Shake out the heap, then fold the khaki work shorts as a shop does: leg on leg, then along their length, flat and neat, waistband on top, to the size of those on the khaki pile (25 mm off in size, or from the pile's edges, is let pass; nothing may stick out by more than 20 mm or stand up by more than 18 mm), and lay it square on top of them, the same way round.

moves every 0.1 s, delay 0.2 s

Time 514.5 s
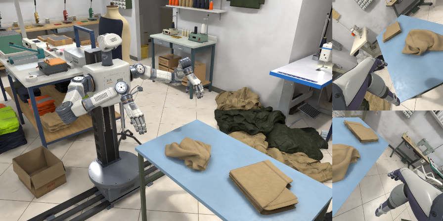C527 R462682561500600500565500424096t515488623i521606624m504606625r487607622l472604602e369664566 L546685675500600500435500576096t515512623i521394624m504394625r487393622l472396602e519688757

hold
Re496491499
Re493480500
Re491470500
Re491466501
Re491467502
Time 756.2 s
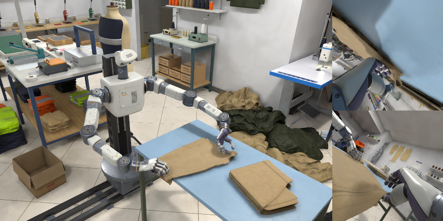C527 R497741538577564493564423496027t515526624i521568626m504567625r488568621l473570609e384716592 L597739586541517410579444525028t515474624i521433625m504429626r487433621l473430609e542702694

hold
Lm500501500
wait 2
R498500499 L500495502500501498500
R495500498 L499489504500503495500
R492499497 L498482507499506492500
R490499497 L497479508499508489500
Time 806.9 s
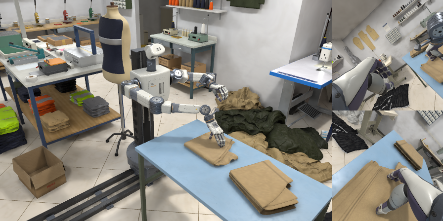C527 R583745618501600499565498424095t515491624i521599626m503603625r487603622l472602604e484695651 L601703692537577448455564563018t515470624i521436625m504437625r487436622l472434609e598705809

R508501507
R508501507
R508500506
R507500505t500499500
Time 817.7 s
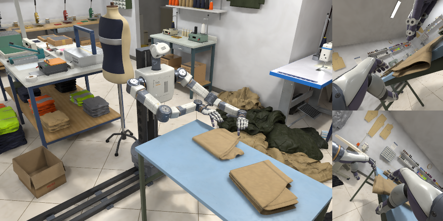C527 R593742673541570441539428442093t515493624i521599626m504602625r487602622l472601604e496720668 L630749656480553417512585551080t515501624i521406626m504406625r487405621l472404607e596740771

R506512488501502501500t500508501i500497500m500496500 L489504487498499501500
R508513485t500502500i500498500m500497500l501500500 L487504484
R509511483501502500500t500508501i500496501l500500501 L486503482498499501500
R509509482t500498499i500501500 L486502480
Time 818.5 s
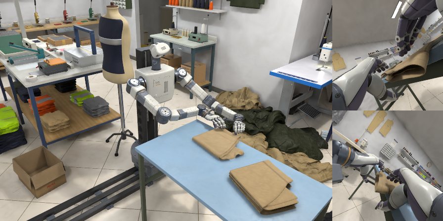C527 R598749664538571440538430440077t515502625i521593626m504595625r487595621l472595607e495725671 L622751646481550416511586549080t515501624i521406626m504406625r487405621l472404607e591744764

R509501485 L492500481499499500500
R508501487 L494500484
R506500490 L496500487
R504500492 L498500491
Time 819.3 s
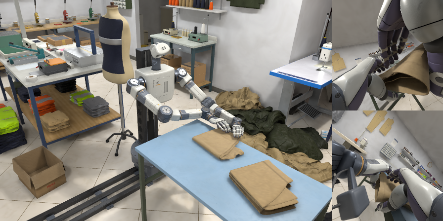C527 R604750653538571440538429440081t515499624i521595625m504595625r487595621l472594607e497723671 L617751634482549415510587548080t515501624i521406626m504406625r487405621l472404607e587742753

hold
Rt500512500i500488500m500488500r500488500l500488502 L500500500t500488500i500511500m500512500r500513500l500510503
R499499500 L500499499l500511502
R499498500t500511500i500488500m500488500r500488500l500489501 L500498499t500489500i500510500m500512500r500512500l500511502
R499497500t500510500i500488500m500488500r500488500l500490500 L499497499t500490500i500510500m500512500r500512500l500512500
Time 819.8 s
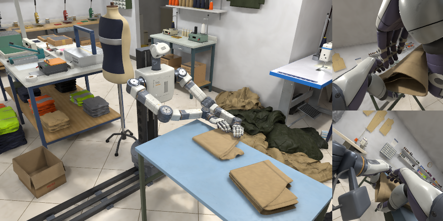C527 R604750653538571440538429440076t515501624i521592625m504592625r487593622l472592608e497723672 L617751634482549415510587548075t515499625i521408626m504408625r487408621l472406608e587742753

R498497501t500510500i500488500m500488500r500488500l500496500 L499497499t500490500i500511500m500511500r500511500l500511500
R498496502t500510500i500495500m500495500r500495500l500496500 L499496499t500490500i500506500m500505500r500505500l500504500
R498495502t500499500r500494500l500495500 L500495499t500497500i500505500m500504500r500503500l500503500
R498495502t501511498i500492499m500496499r500493500l500492500 L500494500t500496499i500504499m500502499r500506500l500506500
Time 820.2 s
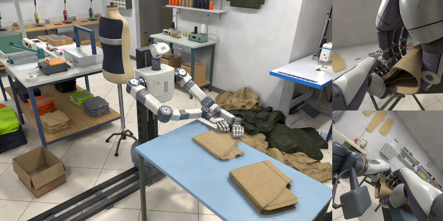C527 R604749653538571440538429440049t515514625i521577626m504577625r487578622l472578609e497723671 L617750633482549415510587548049t515486625i521421626m504423626r487423622l473421609e587742753

R498495502t502524494i500484497m500491498 L500493500t501491498i500507499m500504499r500507500l500508500
R498495503t503532490i500481495m500489497l500496500 L500494500t501492499m500504499r500506500l500506500
R499495503t499494502i500505501m500502501r500504500l500504500 L501495501t501493499i500504499l500503500
R499495503t498482505i500512503 L501494501t501491499i500504500m500503500r500503500l500502500
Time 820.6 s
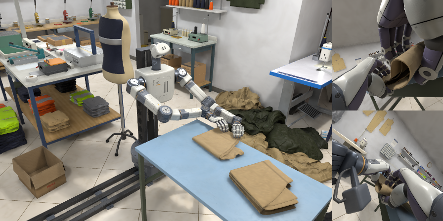C527 R603748654538571440538429440033t516523624i521570625m504572625r487569622l472571610e497722670 L617748633482549415510587548037t514481624i521429625m504428625r487430622l473428609e588742753

R499496503t498477505i500513502m500506502 L501494502m500503500l500502500e504497504
Rt499491501i500504500 Lt501498500i500501500r500503500l500503500
Rt500499500 Li500501500m500502500r500504500l500504500
Ri500499500 Lt501500500m500502500
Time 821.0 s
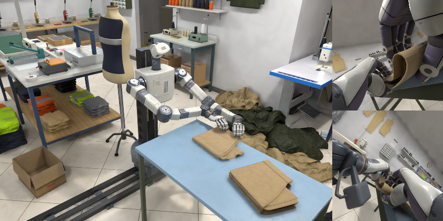C527 R603745656538571440538429440034t515523625i521571626m504571625r487571622l472573610e497722670 L617746634482549415510587548025t514474623i521435625m504433625r487435622l473433609e589741754

Rt500502500 L500500500
Ll500501500
Lr500501500l500501500
Rt500506500i500495500m500495500r500495500l500496500 Lt501498500i500502500m500501500
R500499501 L501499501t502493499i500504499m500502500r500501500l500501500
R500498501t500506500i500495500m500495500r500495500l500496500 Lt502487497i500507498m500504499r500501500
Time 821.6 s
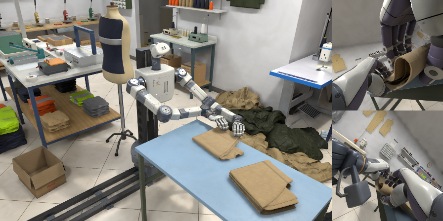C527 R603746656538571440538429440035t515522625i521572625m504571625r487572622l472574610e497722670 L617746634482549415510587548023t514473623i521436625m504435625r487439622l473437609e589741755

R500498502t500505500i500495500m500495500r500495500l500495500 L501498502t502486497i500507498m500504499r500502500l500502500
R499498501t500505500i500495500m500495500r500495500l500495500 L501498502m500504499
R499498502t500505500i500495500m500495500r500495500l500494500 L501497502t502491498i500504500m500503500r500503500l500502500
Rt500505500i500495500m500495500r500495500l500494500 Lm500503500r500503500l500503500
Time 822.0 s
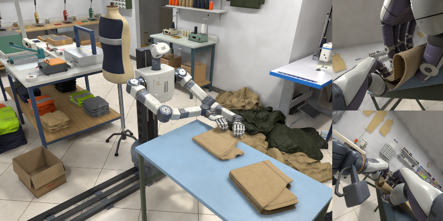C527 R603745656538571440538429440023t515528625i521566625m504565625r487566622l472569610e497722670 L618746634482549415510587548009t515465622i521442623m504439624r487440622l473439609e590741755

Rt500505500i500495500m500495500r500495500l500494500 L501499501i499505499m500503500r500503500
Rt500505500i500495500m500495500r500494500l500494500 Lt501493498i499506498m500504499r500503500l500503500
Rt500506500i500495500m500495500r500494500l500494500 Lm500504499r500503500l500503500
Rt500506500i500494500m500495500r500494500l500494500 Li500506498
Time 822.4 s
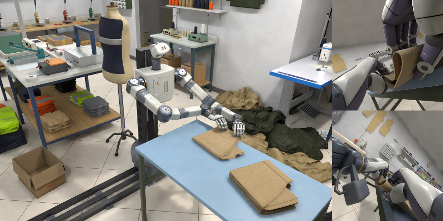C527 R602745657538571440538429440011t515534625i521559625m504559625r487559622l472561610e497722670 L618745635482549415510587548004t515462622i521443624m504441624r487443622l473442609e590741755

Rt500507500i500494500m500494500r500494500l501494500 Lt501492497r500502499
Rt500509499i500492499m500494499r500494500l501494499 Li500507498m500503499r500502499
Rt500505499i500491498m500492499r500495500l500495499
Rt500511497i500492498m500495498 Ll500501500
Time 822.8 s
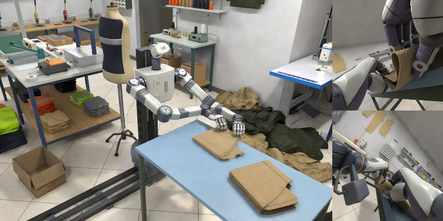C527 R602745657538571440538429440004t515537626i521556626m504555626r487553622l472555610e497722670 L618745635482549415510587548003t515462622i521443624m504443624r487445622l473444609e590741756

Rt502526491i498486495m501492496 Lt501491497m501504499
Rt504539483i497480491m501489493 Lr500501500
R500498500501501499500t505544478i497477489m501487492 L500498500500500499500i499507498r500502500
R499494499502502498500 L499494499501501497500l499501500
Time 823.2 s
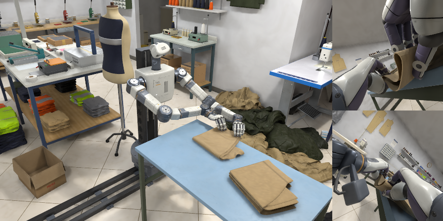C527 R602745657538571440538429440003t515536626i521553626m504553627r487548622l472549609e497722670 L618745635482549415510587548003t515462622i521444624m504443625r487447622l473445609e590741756

R497489498503503496500 L498488498501502493500t501490497i500508498
R496484497505504494500 L497483497502503491500m500504499
R494479495506505492500e498493494 L494478496502504488500l500501500
R492474494508506490500t505542479e498486490 L492473495502504485500t501489496i499508497r500501500
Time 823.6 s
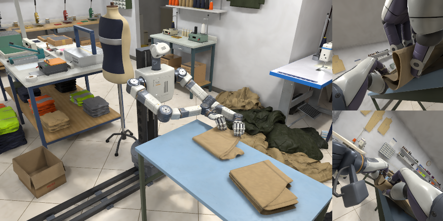C527 R602743656538571441535430438001t515538626i523553627m504554627r487548622l472549609e497721670 L618743634483550415514586548003t515462622i521444625m505444625r487448622l472446609e591739756

R490471492509507488500e497479486 L489470493503505483500m500505498r500502500
R488470491510507487500e496477485 L488469492503505483500l500501500
R486469490509506487500e492477483 L486467491503505483500
R484468489509505486500e488478481 L483467490504505484500t501488496
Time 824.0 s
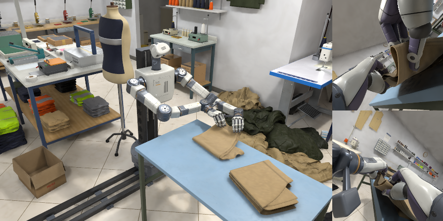C527 R599734654543572445521433429001t515538626i523553627m504554627r487548622l472549609e496717666 L615734632488555418532581550003t515462623i521445625m504444625r487449622l472447609e595733755

R482468488508504486500e486485482 L481467489504504484500t501486496i500509497
R480468487508504485500e483493483 L480467488504504484500t501488496
R479471487508504486500e481497484 L478469487504504485500
R477471486508504486500 L477469486504504485500t501488496m500505498r501501500l500501500
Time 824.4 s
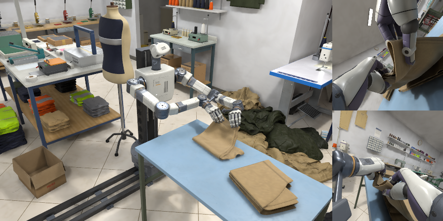C527 R595723651551570450507439421001t515538626i523553627m504554627r487548622l472549609e492709660 L610724629495560421549571551002t515462623i521445625m504445625r487450622l472448609e600723753

R477473486508504486500 L476471485504503485500
R475474485508504486500 L475471485504503485500
R475475484508503487500 L474473485504502487500t501487496
R474475484507502488500e476500486 L473474485504502489500e497467482
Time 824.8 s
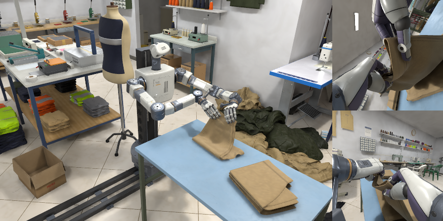C527 R586710645562564455490449415001t514538626i523553627m504555627r487548622l472549609e485709654 L601711624505565424566555551002t516462623i522445625m504445625r488450622l472448609e601712748

R474476483507502488500e476500486 L473475484504501489500i499510497r500501500e493467481
R473477483508502488500e476503488 L472476483504501489500m500505498l500501500e490467480
R472481483508502488500e477511492 L470479483505501489500t500487495e486472478
R470484482508502488500e474513492 L469482482505501489500t500486495i498510496m500506498r500502499e484473477
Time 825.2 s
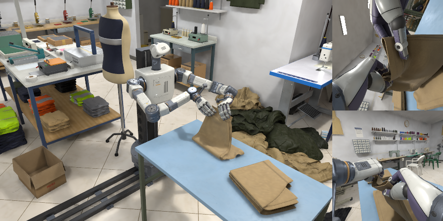C527 R578702640570558458481459411001t514538626i523553627m504555627r487548622l472549609e476709649 L593702619513567427575542552002t516462624i522444626m504445625r488450622l472449609e600700741

R468488481507502488500e471512492 L468486481505501489500l500501500e480475476
R467492480507501489500e467510491 L466491480504501490500e480478476
R467496481506501490500e466511493 L466495480504501492500i500511496r500501500
R466498480506500491500e463511494 L466497481504501493500i500511496
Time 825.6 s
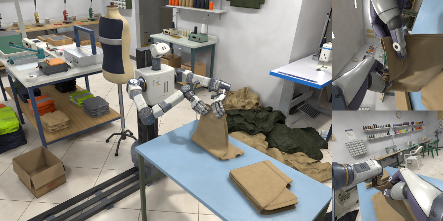C527 R567695633578550462473472408001t514538626i523553626m504555627r487548622l472549609e466713645 L582694612522569431580527553002t516462624i521445626m503446625r488451622l472450609e594690732

R469504482505500493500e464512496 L468502482503500495500t501485495
R472513484504500495500e465513498 L472512484502500496500
R480521489e471514501 L479521488501500498500
R488524493501500499500e478514503 L488525493m501506497
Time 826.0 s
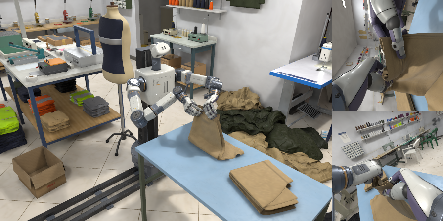C527 R553693625584542465469485406001t514538626i523553626m504555627r487548622l472549609e452717643 L568693604529571435583515553002t516462624i522445626m503446626r488452622l472450609e585683723

R494523496e486512504 L494523497l500501500
R498519499e491510503 L498518499
R499512500e495506502 L499512500
R500506500 L500506500
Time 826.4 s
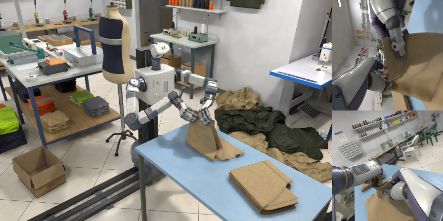C527 R548700622585541466469487406001t514538626i523553626m504555627r487548622l472549609e443723644 L563700600530571436584512554002t516462624i522445626m504446626r488452622l472450609e582686720

hold
L500500500
R500500500
hold
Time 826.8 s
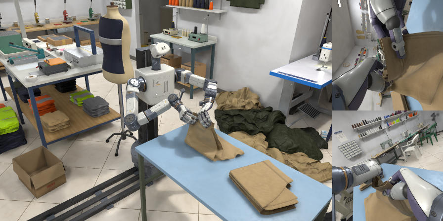C527 R548704622585541466469487406001t514538626i523553626m504555627r487548622l472549609e442724644 L562704600530571436584513553002t516462624i522445626m504446626r488452622l472451609e582688721

hold
R502500501499500501500 L503500502
R506500503498500502500 L506500503499500502500
R510500506497499504500 L510501506498500503500
R514500508496499505500 L513501507497499505500
R517501510495499507500 L517501509497499506500
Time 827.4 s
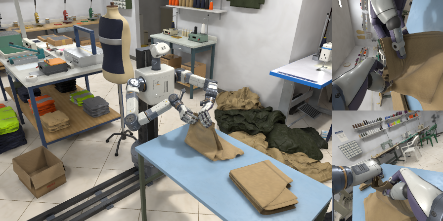C527 R549705622584542466469485406001t514538626i523553626m504555627r487548622l472549609e443724644 L563704601529571436583514553001t516462624i522445626m504446626r488452622l472451609e583688721

R520501511494499508500e522492500 L520501510496499507500
R522500512493499509500e523489499 L522502511496499507500
R522501512493499509500 L522501512496499507500
R519501511494499508500 L519501511497499507500
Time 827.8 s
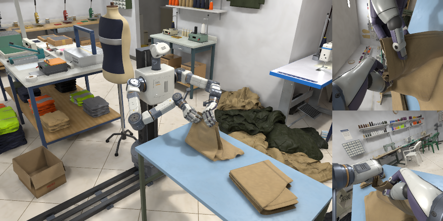C527 R555705626581547464472476407001t514538626i523553626m504555627r487548622l472549609e450722644 L570705604525570433581523554001t516462624i522445626m504446626r488452622l472451609e588692726

R516501509495499506500 L516501509497499506500
R512500507497499505500 L512502506498500504500
R509500504498499504500 L508501504498500503500
R505499503
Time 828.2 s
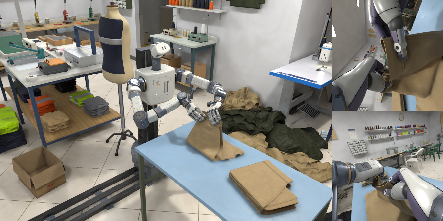C527 R562705630576551461476466409001t514538626i523553626m504555627r487548622l472549609e458719645 L577705608520569430578532553001t516462624i522445626m504446626r488452622l472451609e593697731

R502500501 L502500501
hold
hold
hold
hold
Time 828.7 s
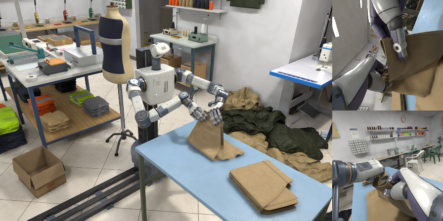C527 R564706631575553461478464409001t514538626i523553626m504555627r487548622l472549609e461719645 L578706609518568429578534553001t516462624i522445626m504446626r488452622l472451609e594699733

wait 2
R497496498500500499500 L497496499500501499500
R493492496501500497500 L493492496501501498500
R488488493503501495500 L488487493501502496500
R484485491505501493500e486497495 L484484491502503495500
R479482488506501491500 L480481488502504494500
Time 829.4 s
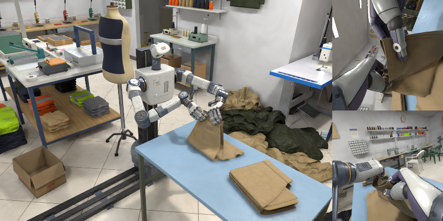C527 R563705630576553461478465409001t514538626i523553626m504555627r487548622l472549609e459719645 L578705608518568429578534553001t516462624i522445626m504446626r488452622l472451609e593698732

R475481485507501490500 L476480486503504492500
R471485482508501489500 L471483483503505491500
R468489481508501488500e467505497 L469488482504505491500e471477476
R467496480507501489500e462506498 L468494481503506492500e469481476
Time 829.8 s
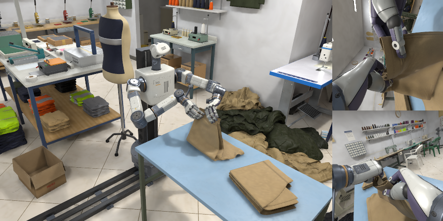C527 R556698626581547464473475407001t514538626i523553626m504555627r487548622l472549609e453718643 L570698604520569430583525550001t516462624i522445626m504446626r488452622l472451609e588692725

R467498480506501490500e462506500 L467498480502506493500e466484477
R467501480506501492500e463506502 L466500480502506494500e464485478
R467502480506502492500e463505503 L467502480502505495500e460482479
R467504480506502492500 L468503480502505495500e455482481
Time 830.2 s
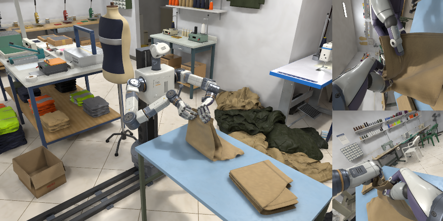C527 R545695619586539467469487406001t514538626i523553626m504555627r487548622l472549609e440721642 L560695598523569432588515545001t517462624i522445626m504446626r488452622l472451609e576684716

R469508481506502492500 L470507481501505495500e450486479
R475513485504501493500 L476512485501504495500
R483518490503501495500 L483517490500503497500
R491518494 L491517494
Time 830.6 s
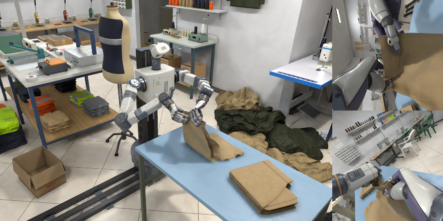C527 R532696611589531467466499406001t514538626i523553626m504555627r487548622l472549609e426722644 L546696589523570432592507538001t517462624i522445626m504446626r488452622l472451609e559678708

R495514496501501499500 L495515496500501499500
R497508498 L497508498
hold
hold
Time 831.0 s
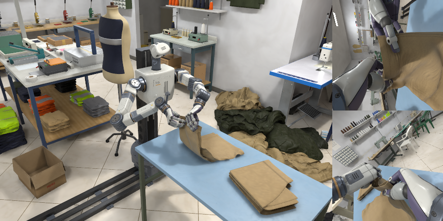C527 R527702608590528468465503406001t514538626i523553626m504555627r487548622l472549609e419726647 L542702586523569431593504535001t517462624i522445626m504446626r488452622l472451609e551680705

hold
hold
hold
R500500500
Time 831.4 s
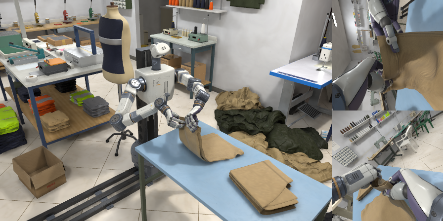C527 R527703608590528467465503406001t514538626i523553626m504555627r487548622l472549609e418726647 L541703586523569431594504535001t517462624i522445626m504446626r488452622l472451609e550680705

hold
R501500501 L502500501
R505500503499499501500 L505500502500499501500
R509500506498499502500 L509500505500498502500
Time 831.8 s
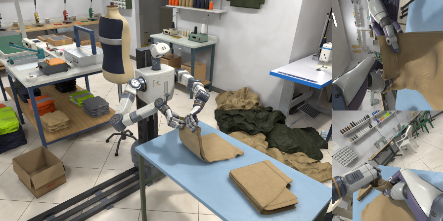C527 R527703608590528467465503406001t514538626i523553626m504555627r487548622l472549609e418726647 L541703586523569431594504535001t517462624i522445626m504446626r488452622l472451609e550680705

R514499509497499504500 L514500509499497503500
R519499511496499505500 L519500512499497504500
R524499514495499507500e526497495 L524501515498496505500
R527500517495499508500e529496494 L526501516498495506500
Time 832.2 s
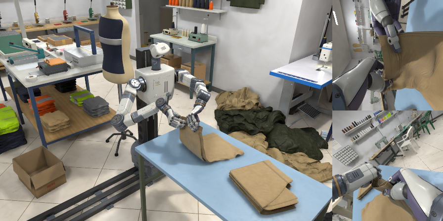C527 R529703609590529467466500406001t514538626i523553626m504555627r487548622l472549609e421727647 L544703587523569432593505537001t517462624i522445626m504446626r488452622l472451609e558681707

R528499518495498509500 L528501517498494506500
R528500518495498509500 L528501518499495506500e534502521
R528500517494498509500 L528501518498495506500
R529500518494499509500 L527501517498495506500
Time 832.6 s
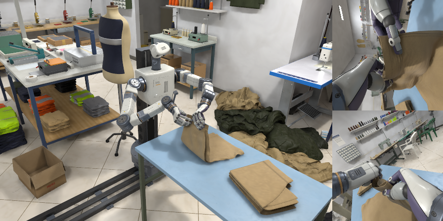C527 R539703615587536467468491406001t514538626i523553626m504555627r487548622l472549609e432726645 L553703593523569431589513543001t517462624i522445626m504446626r488452622l472451609e573684714

R529500518493499509500e533493500 L528501517498495507500
R529501518494499509500e533491500 L528501517497496507500
R528501517493499510500e532490501 L529501517497496507500
R527501516494499509500e533492503 L526502515497496507500
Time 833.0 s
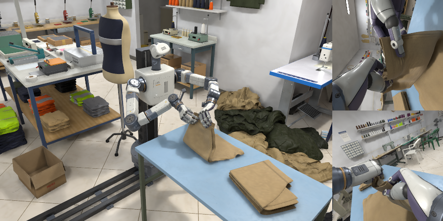C527 R550704622583543465471480406001t514538626i523553626m504555627r487548622l472549609e444724644 L564704600522569431585521548001t516462624i522445626m504446626r488452622l472451609e585685723

R525501514494499508500e528492503 L524502513498496506500
R520501512496499507500 L518502511498497505500
R515500509497500505500 L514501509499498504500
R510500506498500504500 L510500506499498503500
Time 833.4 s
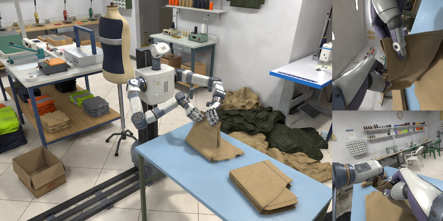C527 R559704627578549463475470408001t514538626i523553626m504555627r487548622l472549609e456721645 L573704605520569430581529551001t516462624i522445626m504446626r488452622l472451609e593689731

hold
R501500501
hold
hold
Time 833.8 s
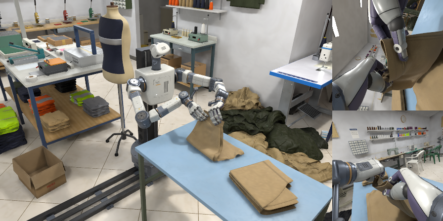C527 R564705630575553461478464409001t514538626i523553626m504555627r487548622l472549609e461720646 L578705608518568429577534553001t516462624i522445626m504446626r488452622l472451609e596690734

hold
L500500500
hold
hold
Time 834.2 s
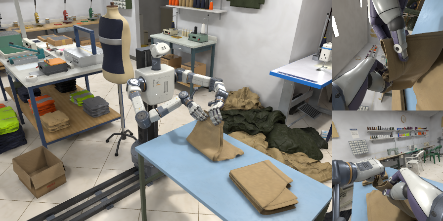C527 R564705631575553461478464409001t514538626i523553626m504555627r487548622l472549609e461720646 L578705608518568429577534553001t516462624i522445626m504446626r488452622l472451609e596690734

hold
R503500502499500501500 L503500502499500501500
R507500503498500502500 L507500504
R509500504497499503500 L509500505498500502500
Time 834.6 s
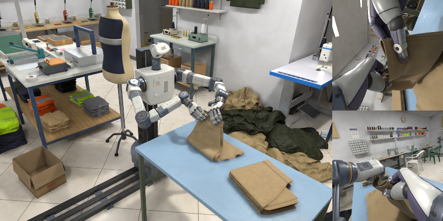C527 R564705631575553461478464409001t514538626i523553626m504555627r487548622l472549609e461720646 L578705608518568429577534553001t516462624i522445626m504446626r488452622l472451609e596690734

R509499504497499504500 L510500505498499502500
R508499505497499504500 L509500504498499503500
R508499505498500503500 L508499504
R506500503 L505500503
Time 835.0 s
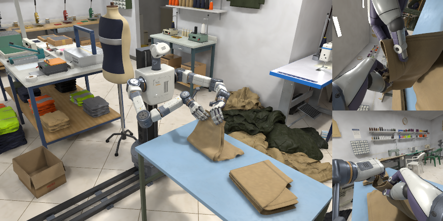C527 R567705632574554460480461410001t514538626i523553627m504555627r487548622l472549609e464719646 L581705610517567428576537553001t516462624i522445626m504446626r488452622l472451609e597692736

L503500501500500501500
L500500500
hold
hold
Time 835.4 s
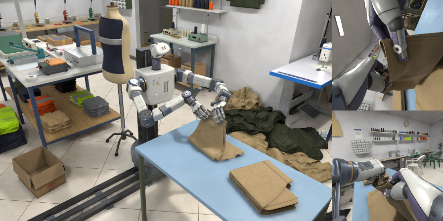C527 R569705633572556459481459411001t514538626i523553627m504555627r487548622l472549609e466718647 L583705611516567427575539553001t516462624i522445626m504446626r488452622l472451609e598694737

hold
hold
hold
hold
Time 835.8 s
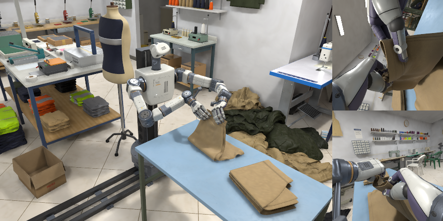C527 R569705633572556459481459411001t514538626i523553627m504555627r487548622l472549609e466718647 L583705611516567428575539553001t516462624i522445626m504446626r488452622l472451609e598694737

hold
R502502502499499502500 L503502502499500501500
R505505504498499504500 L506505503499499503500
R510509506496499506500e509495502 L510510505498499506500
R513512507495499508500 L512513507497499508500
R515515509494499511500 L515518509496499510500
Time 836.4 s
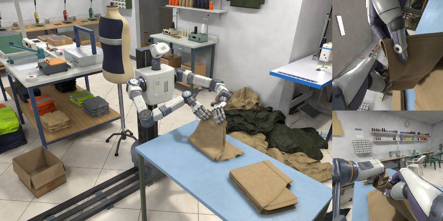C527 R570706633571557459483457411001t514538626i523553627m504555627r487548622l472549609e467718647 L584706611515567427574541553001t516462624i522445626m504446626r488452622l472451609e598695738

R517519510493499513500 L517520510495499511500
R519521511492499514500 L518522510495499513500
R518522510492498513500 L518523509495499513500
R517522510492498513500e516496507 L517523509496498514500e497529510
